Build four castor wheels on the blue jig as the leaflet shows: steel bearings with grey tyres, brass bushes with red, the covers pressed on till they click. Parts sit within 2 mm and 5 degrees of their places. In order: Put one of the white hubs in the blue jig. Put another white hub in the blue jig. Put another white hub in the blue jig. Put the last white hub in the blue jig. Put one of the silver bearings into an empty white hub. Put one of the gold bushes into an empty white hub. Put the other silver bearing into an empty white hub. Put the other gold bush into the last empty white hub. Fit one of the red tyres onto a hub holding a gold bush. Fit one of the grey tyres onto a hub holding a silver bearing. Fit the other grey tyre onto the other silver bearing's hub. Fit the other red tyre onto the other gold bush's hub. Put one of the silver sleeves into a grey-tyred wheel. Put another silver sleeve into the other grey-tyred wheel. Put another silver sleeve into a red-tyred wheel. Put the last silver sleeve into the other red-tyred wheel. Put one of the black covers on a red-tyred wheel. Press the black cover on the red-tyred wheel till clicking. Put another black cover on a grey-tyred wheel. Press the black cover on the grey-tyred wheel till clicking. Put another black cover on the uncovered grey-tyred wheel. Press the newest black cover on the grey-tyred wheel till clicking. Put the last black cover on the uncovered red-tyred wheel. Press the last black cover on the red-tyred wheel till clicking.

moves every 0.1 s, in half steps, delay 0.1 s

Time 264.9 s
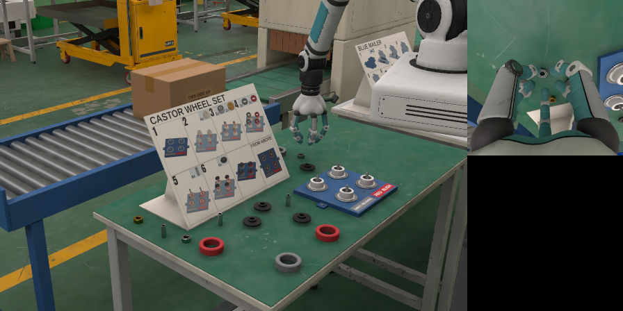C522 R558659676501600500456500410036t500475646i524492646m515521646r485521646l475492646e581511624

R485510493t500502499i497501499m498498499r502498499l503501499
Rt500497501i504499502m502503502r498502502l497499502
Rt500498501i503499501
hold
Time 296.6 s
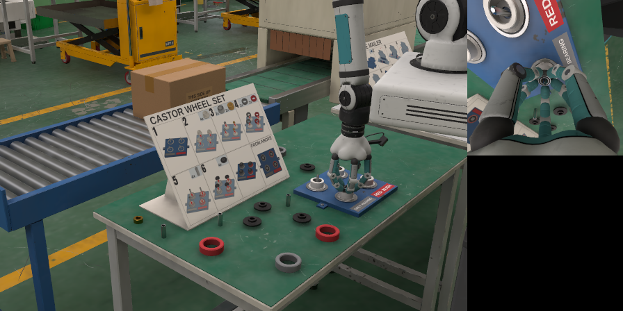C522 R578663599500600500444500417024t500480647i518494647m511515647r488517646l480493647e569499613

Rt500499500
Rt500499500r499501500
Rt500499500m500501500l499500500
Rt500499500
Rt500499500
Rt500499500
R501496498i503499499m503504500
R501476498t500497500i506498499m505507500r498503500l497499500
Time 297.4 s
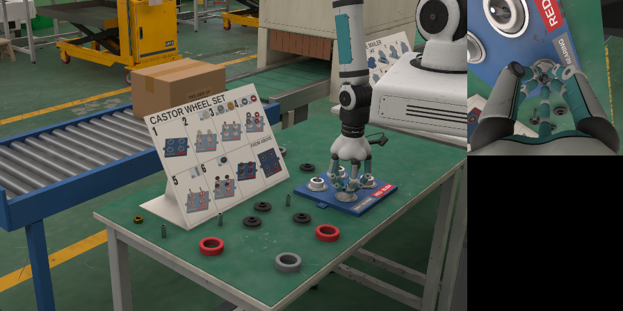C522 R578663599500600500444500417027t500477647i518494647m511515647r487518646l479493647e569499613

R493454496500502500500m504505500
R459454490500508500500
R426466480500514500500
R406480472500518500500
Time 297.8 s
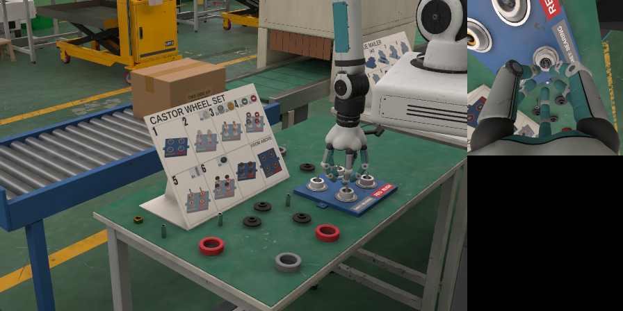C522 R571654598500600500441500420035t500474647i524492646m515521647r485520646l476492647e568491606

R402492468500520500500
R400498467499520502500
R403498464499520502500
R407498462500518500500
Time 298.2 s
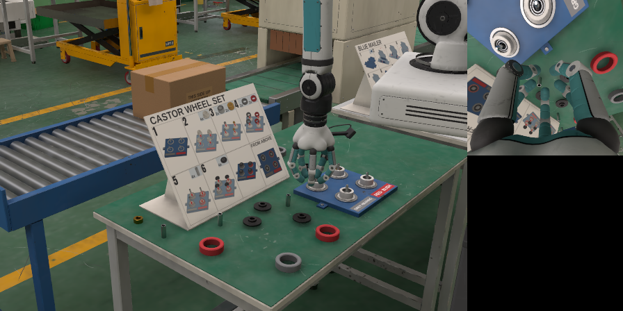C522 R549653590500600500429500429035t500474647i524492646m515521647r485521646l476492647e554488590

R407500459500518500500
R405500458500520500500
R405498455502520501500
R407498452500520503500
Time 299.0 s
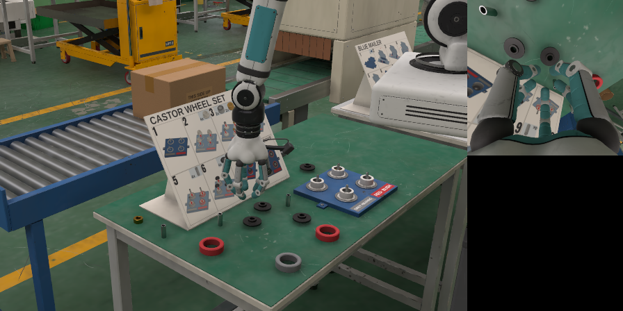C522 R506653570500600501411501453035t500474647i524492646m515521647r485521646l476492647e538493564

R411498447499520502500
R413498449499520502500
R411498450499520502500
R410498452499518502500
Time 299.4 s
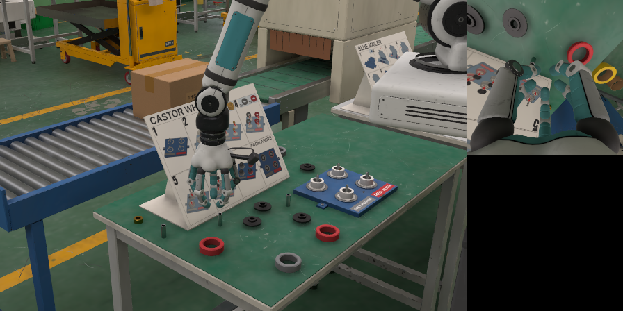C522 R486653558500600500405500468035t500474647i524492646m515521647r485521646l476492647e533498555

R409498453500518500500
R405498461500520500500
R404498472499520502500
R404498496499518502500
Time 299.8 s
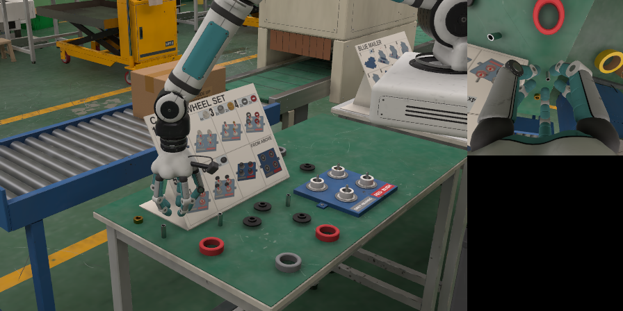C522 R464653549501600500402501483035t500474647i524492646m515521647r485521646l476492647e528509548

R407498522499518502500
R423502553500520503500
R439508577500518503500
R458516582499516502500
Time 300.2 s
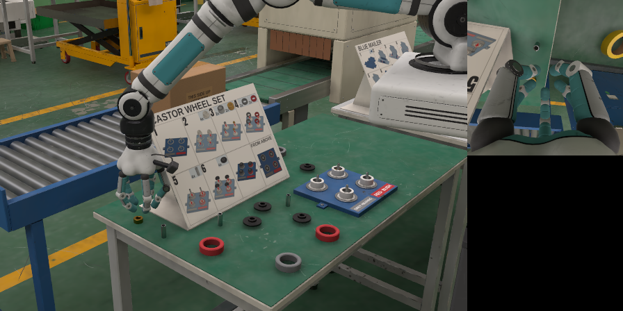C522 R445654556501600500400501497035t500474647i524492646m515521647r485521646l476492647e524524550

R476524573499514502500
R488530549500510503500
R497530526
R502518510502502501500
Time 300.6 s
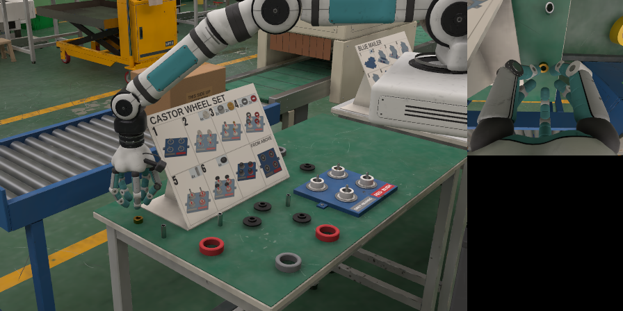C522 R440660570501600499400501507035t500474647i524492646m515521647r485521646l476492647e523539558

hold
hold
hold
hold
hold
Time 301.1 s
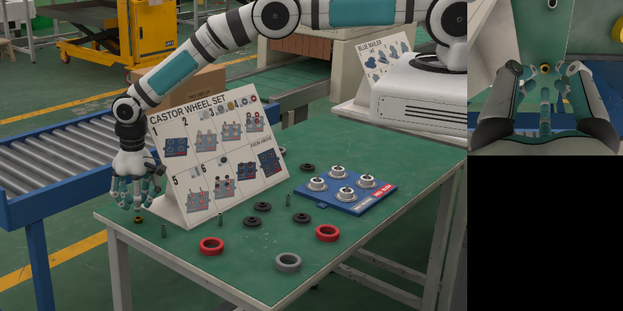C522 R439661570500600500400500507035t500474647i524492646m515521647r485521646l476492647e523541559

hold
R503496503
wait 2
R503496500
hold
R504506498
R505520497
R505530494
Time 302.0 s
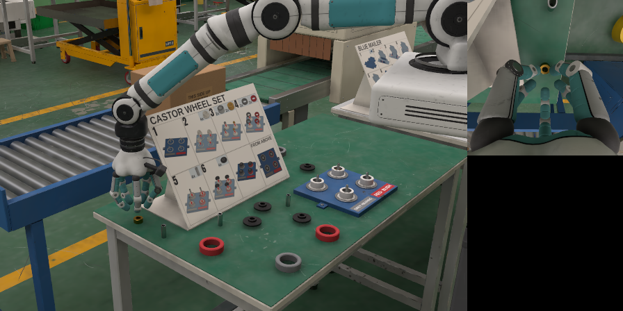C522 R440663570500600500400500507035t500474647i524492646m515521647r485521646l476492647e523542558

R504534495
R503530500
R504522501
R504512501
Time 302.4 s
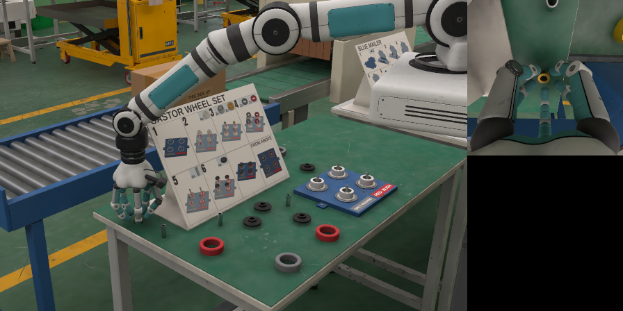C522 R440670569501600500400501507035t500474647i524492646m515521647r485521646l476492647e524549558

R502504501
hold
hold
hold
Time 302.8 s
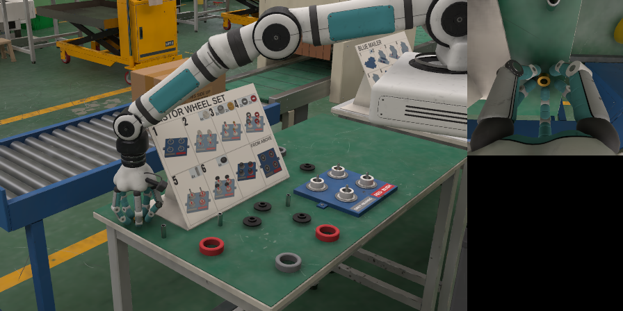C522 R440671569500600500400500507035t500474647i524492646m515521647r485521646l476492647e524552558

Rt500504500i497501500m498497500r502497500l504502500
Rt500505500i496501500m497496500r503496500l505502500
Rt500505500m497496500l506502500
Rt500505500i496501500m497495500r503496500l506502499
Rt500505500i496501500m497495500r503496500l506502499
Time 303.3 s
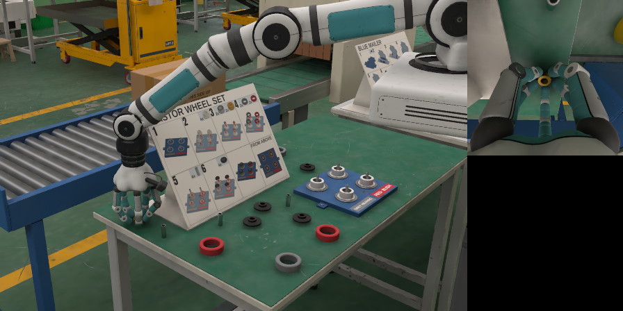C522 R440671569500600500400500507026t500479647i521493646m513517647r487517647l481494647e524552558

Rt500505500i496501500m496495500r503496500l506502500
Rt500501500i496501500m499499499r503496500l501500500
Rt500503499i498501499m497496498r502498499l503501498
Rt500506496i493502496m494492495r504494496l508503495
Rt500508496i491503495m493490494r506492494l511504494
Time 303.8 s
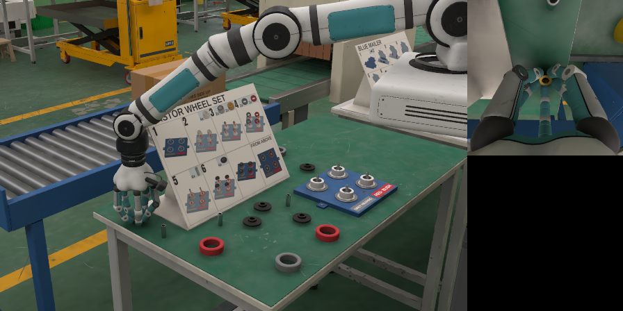C522 R440671569500600500400500507021t500482648i518494647m511515648r489515648l483494648e524552558

R504484501
R506460499
R507438488l509503495
R515422469
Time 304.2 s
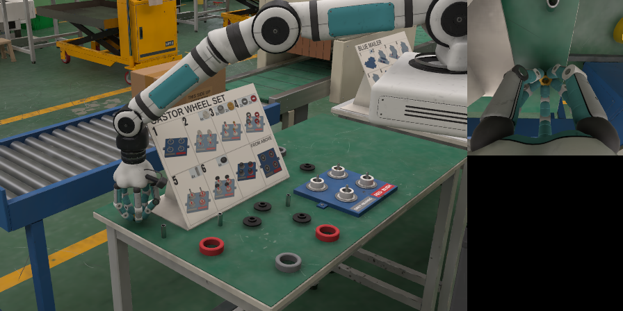C522 R440668569500600500400500507019t500483647i518494646m511515647r490514646l484495647e524547558

R528428448
R544452428
R564476426
R581490442
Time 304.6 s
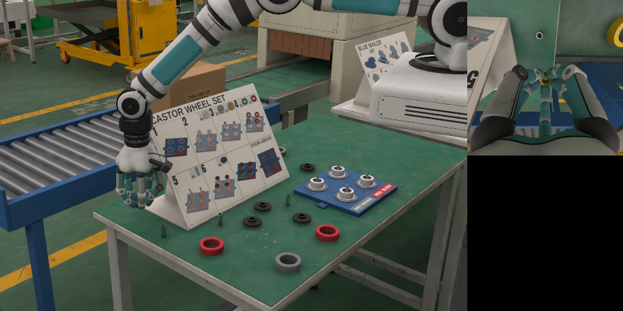C522 R445654558500600500400500507019t500483647i518494646m511515647r490514646l484495647e524525552

R595496470
R602498499
R603496523
R600498539
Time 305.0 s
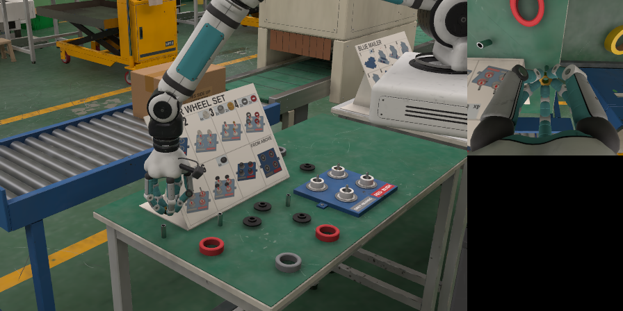C522 R465653550500600500400499507019t500483647i518494646m511515647r490514646l484495647e528509548

R597498549
R595498555
R591498557
R589498558
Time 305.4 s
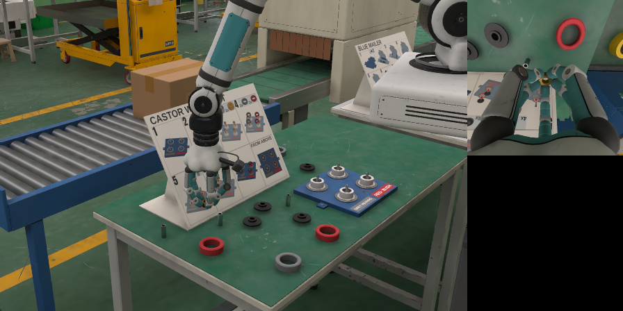C522 R487653560500600500400500507019t500483647i518494646m511515647r490514646l484495647e533499555

R591498559
R591498559
R590498561
R590498561
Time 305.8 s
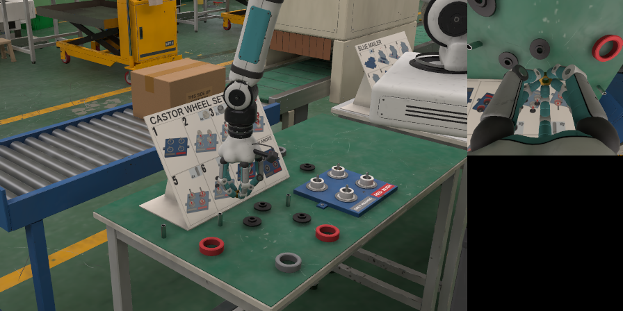C522 R507653573500600500400500507019t500483647i518494646m511515647r490514646l484495647e538493565

R589498558i492504495m494490494r504493496l509502495
R591498557
R591498557
R592500558
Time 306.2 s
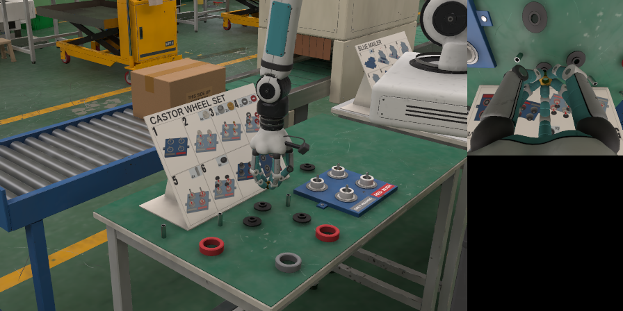C522 R526653586500600500400500507019t500483647i518494646m511514647r490514646l484494646e545490578

R594500556
R593498554
R593498551
R593498551
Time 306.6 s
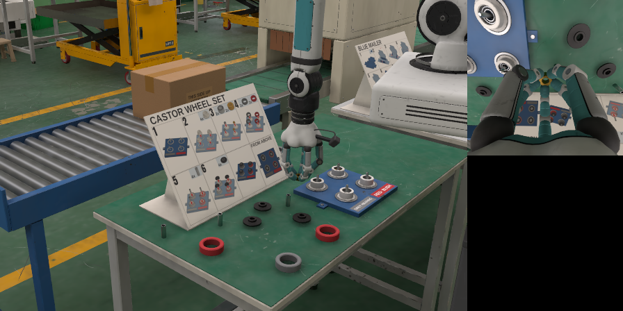C522 R547653598500600500400500507019t500483647i518494646m511514647r489513646l484494646e555489592

R594496549i492502496m495490495r505494496
R596496548
R596498548
R595500545
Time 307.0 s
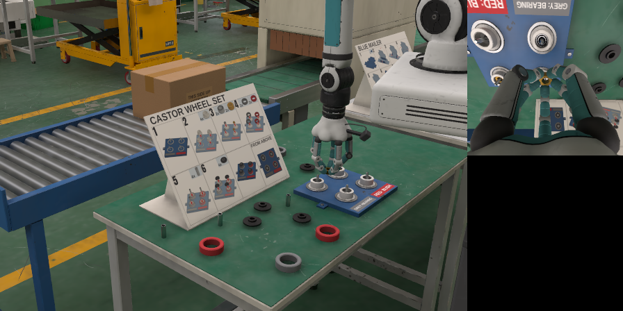C522 R568653609500600499400500507019t500483647i518494646m511514647r490514646l484494646e571489606

R593502538
R587504533
R569508526
R548512517
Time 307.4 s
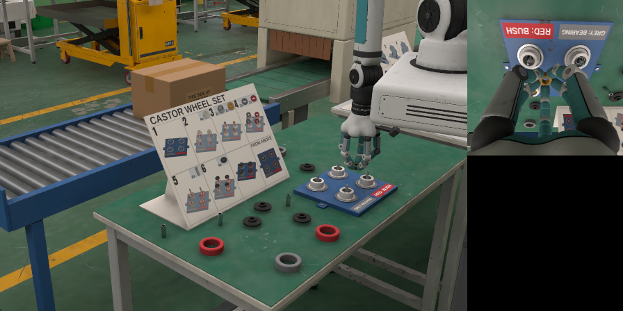C522 R589654617500600499400500507019t500483647i518494646m511514647r490514646l484495646e590489616

R526510509
R510504503
hold
hold
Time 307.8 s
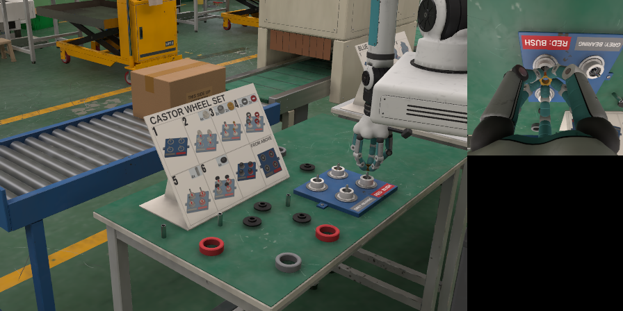C522 R596656620500600500400500507019t500483647i518494646m511514647r490514646l484495646e597491619

hold
hold
R498500499
hold
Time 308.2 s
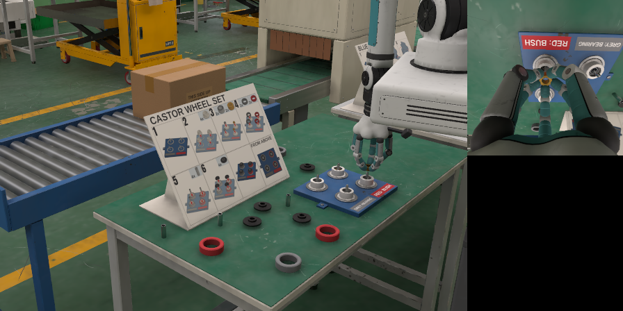C522 R596656620500600500400500507019t500483647i518494646m511514647r490514646l484495646e597491619

R498500499
hold
hold
R503504500i493503497m494491495r504495497l507502497
R503512503t500506497i495503498m495493496r503496498l506502498
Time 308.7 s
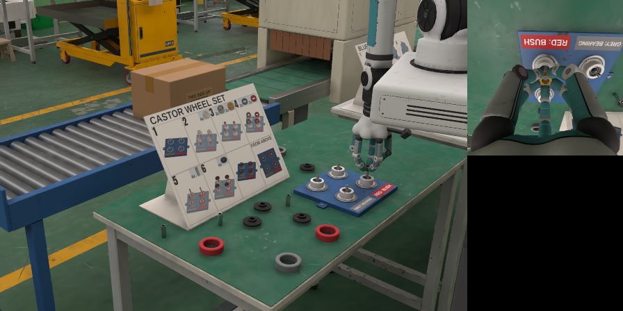C522 R596656620500600500400500507019t500483647i518494646m511514647r490514646l484495646e596492619

R502520501t500505497i496503498m496494496r502497498l504501498
R501526498i496502498m497494497r501498499l504501498
R501522498t500504498i497501498m497495497
R501514498l503501499
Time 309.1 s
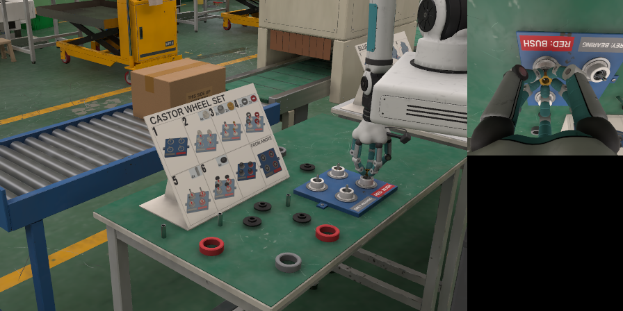C522 R596661620500600500400500507020t500483647i518494646m511515647r489514647l484494647e596496621

Ri497501499r501498499
Rt500503499i498501499m498495498
hold
Rm498496498r501499499
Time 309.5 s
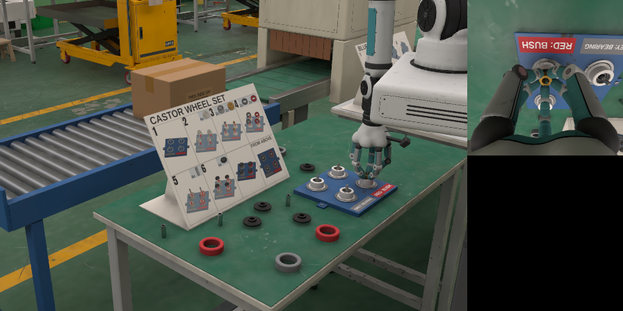C522 R596663620500600500400500507020t500482647i518494646m511515647r489514647l484495647e596498622

Rt500499500i501500500m500501500r499501500l499500500
hold
hold
Rt500499500i501500500m501501500l499500500
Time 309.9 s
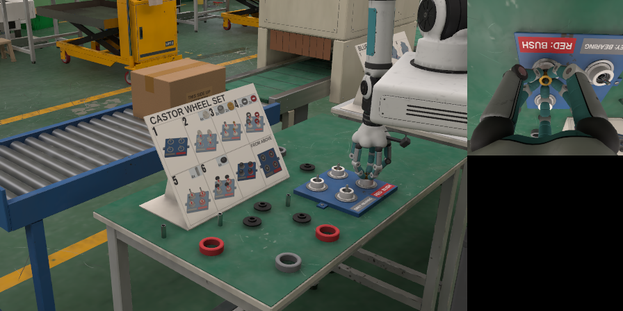C522 R596662620500600500400500507022t500481647i519494646m511516647r488515647l483494647e596498622

Rm501500500r500501500
Rt500499500
Rt500499500m501500500
Rt500499500r499501500
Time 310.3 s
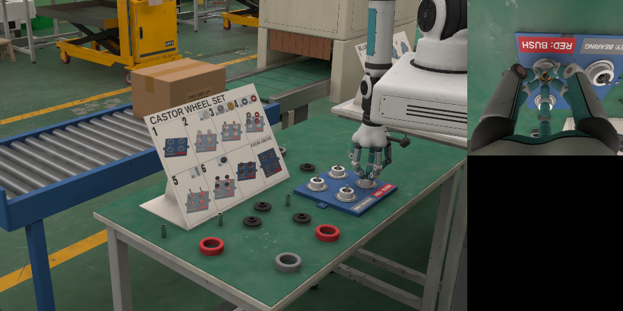C522 R596663620500600500400500507025t500479647i520494647m512516647r488516647l482494647e596498622

Rt500499500
Rt500499500m500501500
Rt500499500
Rt500499500
Rt500499500r499501500
R500496497t500500499m501501500r500501500l498499499
R500476497t500497499i504499500m503504500r498503500l494498499
R492456494t500494500i507498500m505507500r496506500l491497500
R468456473t500490500i510497500m506509500r494508500l489496500
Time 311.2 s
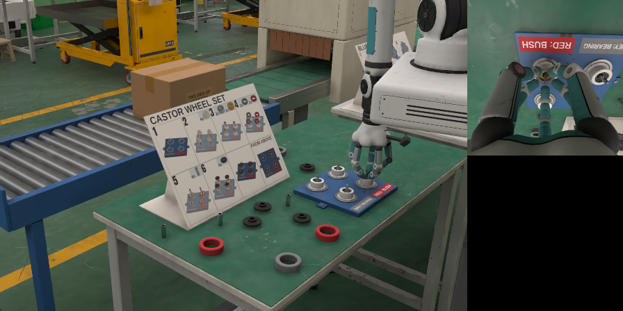C522 R596660620500600500400500507028t500477647i521493646m513517647r487518647l480494646e596496621

R441464452t500489500i511496500m507509500r493509500l489496500
R425478440t500489500i511496500m507510500r493510500l489496500
R420492437t500489500i511496500m507510500r493510500l489496500
R420498437i508497500
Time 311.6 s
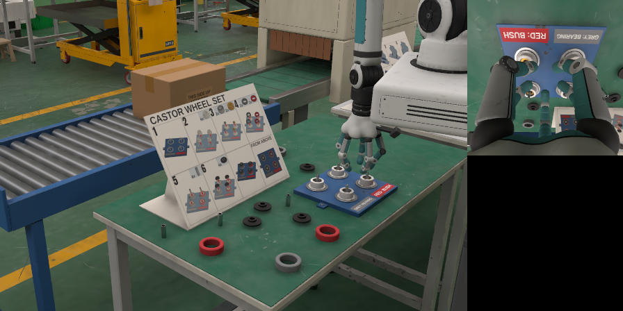C522 R584653611500600500400500507053t500465647i532490646m520527647r480527647l468489647e584488613

R420500437l495499500
R421500435
R421500435
R420498437
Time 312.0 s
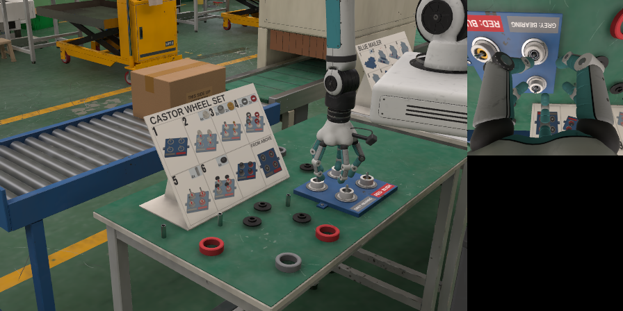C522 R566653597501600500400501507069t500458647i540487646m525534647r475534647l460487647e563488600

R420498439
R420500439
R420500439
R420500439
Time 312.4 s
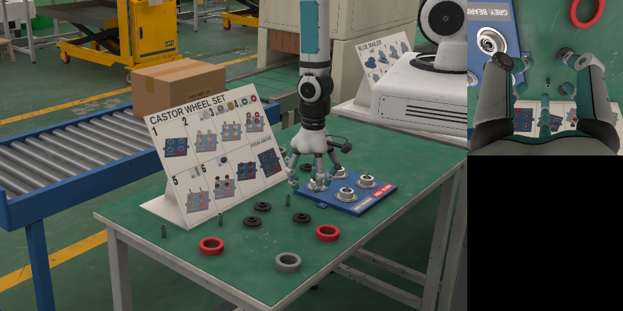C522 R548653583501600500400501507069t500457647i540487646m525535647r475534647l460487647e549488582

R420500439
R420500439
R419498438
R419496438
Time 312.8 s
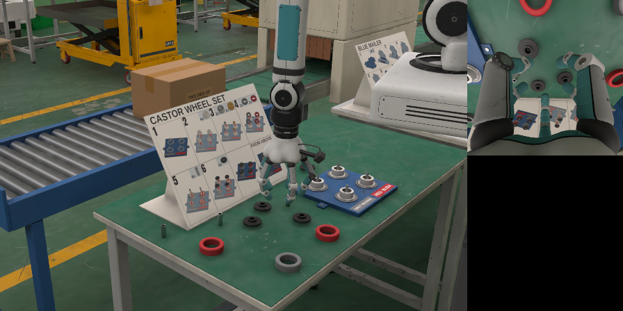C522 R529653569500600500400500507069t500457647i540487646m525535647r475534647l460487647e541489566

R420498439
R420500439
R422500438
R422502438
